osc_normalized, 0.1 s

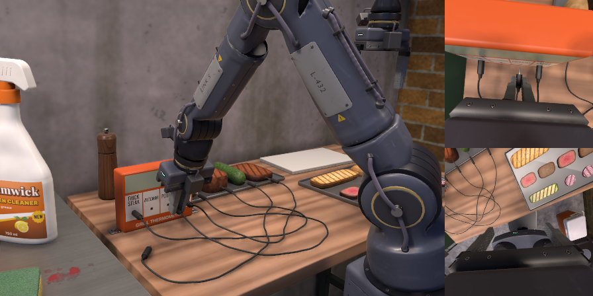R 377 17 326, 0 0 -100, 0 -100 0, 110. L 426 469 53, 37 13 -92, 32 -95 0, 11. Camera -410 639 412, 92 -30 -25, -30 -95 2

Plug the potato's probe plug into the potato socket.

[0.000, 0.000, 0.000, 0.000, 0.000, 0.000, -1.00, 0.012, 0.005, -0.001, 0.000, 0.000, 0.000, 1.00]
